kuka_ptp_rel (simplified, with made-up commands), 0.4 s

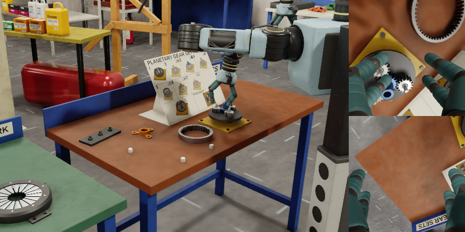R joints 114 11 -104 55 -66 97 132, 564 -79 363, 0 0 -100, 0 100 0, 112, tips 19 -66 131, 19 66 131, -19 66 131, -19 -66 131. L joints 95 63 -112 122 75 -84 -45, 394 281 127, 1 21 -98, 28 94 21, 48, tips 19 32 131, 19 -33 131, -19 -31 131, -19 32 131. Torso joints 741. Base. Camera -1178 924 723, 89 -25 -37, -27 -96 1

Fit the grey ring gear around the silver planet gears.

R: PTP_REL {A1 -0.11, A2 -0.14, A3 -0.03, A4 -0.35, A5 -0.02, A6 0.03, A7 -0.20}
L: PTP_REL {A1 -6.84, A2 6.95, A3 -5.50, A4 3.27, A5 -13.51, A6 2.61, A7 13.44}
L: GRIP(47.8)
